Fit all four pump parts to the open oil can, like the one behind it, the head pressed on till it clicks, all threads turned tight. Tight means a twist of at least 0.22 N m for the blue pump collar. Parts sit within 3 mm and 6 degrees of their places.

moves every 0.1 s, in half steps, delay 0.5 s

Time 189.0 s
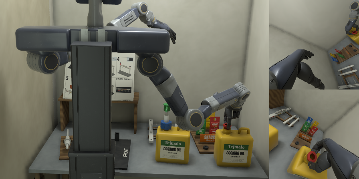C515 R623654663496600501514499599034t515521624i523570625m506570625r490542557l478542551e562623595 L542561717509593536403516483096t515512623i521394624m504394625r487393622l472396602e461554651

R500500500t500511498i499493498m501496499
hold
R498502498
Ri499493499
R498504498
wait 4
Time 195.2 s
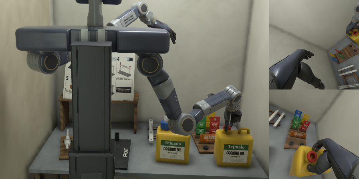C515 R623658662496600503545499589053t515512624i524581625m506581625r490540565l479539558e554628595 L542561717509593536403516483096t515512623i521394624m504394625r487393622l472396602e461554651

R414472542496474490500
R404486548496472490500
R403494550496472490500
R403496550496472490500e483508507
R403498548498470490500e485508507
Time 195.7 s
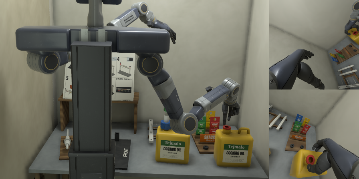C515 R616647666499600501538499592053t515512624i524581625m506581625r490540566l478539560e556628595 L542561717509593536403516483096t515512623i521394624m504394625r487393622l472396602e461554651

R404500546500470490500e484508511
R402500546500470490500e486506512
R400500547500470490500
R402502542500470490500
R399504537500470490500
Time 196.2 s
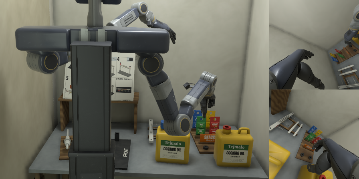C515 R590645680508600499512500599054t515512624i524581625m506581625r490540566l478539560e549631598 L542562717509593536403516483096t515512623i521394624m504394625r487393622l472396602e461554651

R398506531503470491500
R397508525503468491500
R394508521503468491500e491502506
R393510517505468493500e493502505
R395512513505468495500
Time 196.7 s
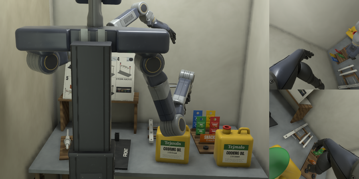C515 R563646693518598503483500598054t515512624i524581625m506581625r490540566l478539560e545633601 L542561717509593536403516483096t515512623i521394624m504394625r487393622l472396602e461554651

R394514507503468495500
R393514503503468493500
R392516499503468495500
R394518497506468497500
R395518493506468497500
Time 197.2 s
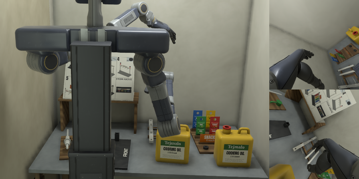C515 R535649700523596512454500589054t515512624i524581625m506581625r490540566l478539560e541634603 L542562717509593536403516483096t515512623i521394624m504394625r487393622l472396602e461554650

R395520489504468497500e503496518
R396520486504468497500
R398520486504468497500
R398522482504468497500
R397522480504470499500
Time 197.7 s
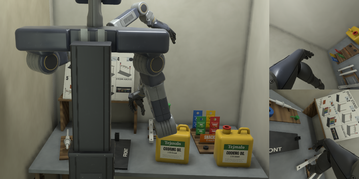C515 R505654700523595523429500570054t515512624i524581625m506581625r490540566l478539560e537635605 L542562717509593536403516483096t515512623i521394624m504394625r487393622l472396602e461554650

R397522478504470499500
R397522478504468499500
R399524478502468502500
R399526478502470502500e489482558
R399526478504470499500
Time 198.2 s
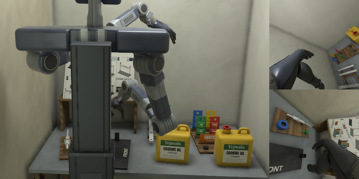C515 R477661697517593532411500546054t515512624i524581625m506581625r490540566l478539560e537634612 L542562717509593536403516483096t515512623i521394624m504394625r487393622l472396602e461554650

R399526480504470499500
R401528480504470501500
R403530479504470501500
R408532481504470501500
R420532485502476502500
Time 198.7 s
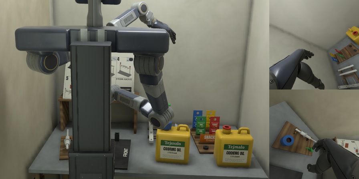C515 R448668691507592538402501517054t515512624i524581625m506581625r490540566l478539560e534630627 L542562717509593536403516483096t515512623i521394624m504394625r487393622l472396602e461554650

R437532488502480502500
R458530491502486502500
R477524494
R491512497500498502500
R498502498
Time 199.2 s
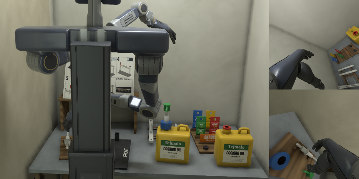C515 R422677686497591541400501490054t515512624i524581625m506581625r490540566l478539560e521623641 L542561717509593536403516483096t515512623i521394624m504394625r487393622l472396602e461554650

R500500498
hold
hold
hold
hold
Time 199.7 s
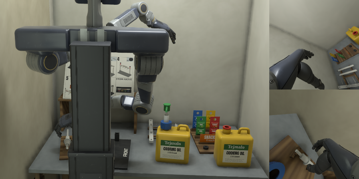C515 R416682686493591542401500484054t515512624i524581625m506581625r490540566l478539560e516622643 L542561717509593536403516483096t515512623i521394624m504394625r487393622l472396602e461554650

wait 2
R498522502t500505500i500495500m500496500
R497544507
R497550509t500502500i500499500m500499500
R497544509t500506500i499498500m500498500r500500498l501500499
R497536509t500501500m500499500r500500499l501500500
R497528507t500505500i500496500m500497500r500500499l500500499
R498516502t500498500i501500500m500499500r500500501l500500501
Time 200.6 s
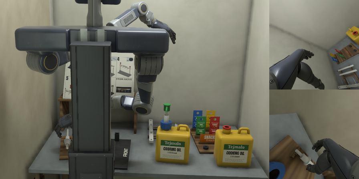C515 R416686686493591541401500484049t515515624i524579625m506579625r490540566l478539560e514622643 L542561717509593536403516483096t515512623i521394624m504394625r487393622l472396602e461554650

Ri500501500
hold
Rt500499500
hold
hold
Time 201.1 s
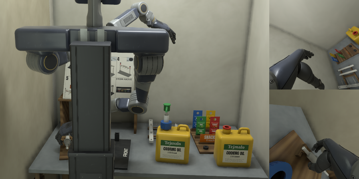C515 R415696689493591541401500484041t515520624i524575625m506576625r490540565l479539559e509621643 L542561717509593536403516483096t515512623i521394624m504394625r487393622l472396602e461554650

Rt500505500i500495500m500496500
hold
Rt500505500i500495500m500496500
Rt500504500i500495500m500496500
Rt500504500i500496500m500496500
Rt500504500i500495500m500496500
Rt500504500i500495500m500496500
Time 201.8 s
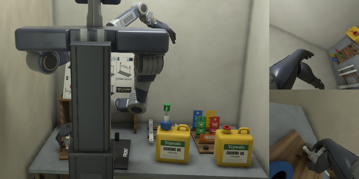C515 R415696689493591542401500484040t515519624i523574625m506574625r490540566l479539560e509621643 L542561717509593536403516483096t515512623i521394624m504394625r487393622l472396602e461554650

Rt500504500i500495500m500496500
Rt500505500i500495500m500496500
Rt500500499i501500500m500496501
Rt500501499i500499499m500501500
Rt501508498i499496499m500498499r500500499l500500499
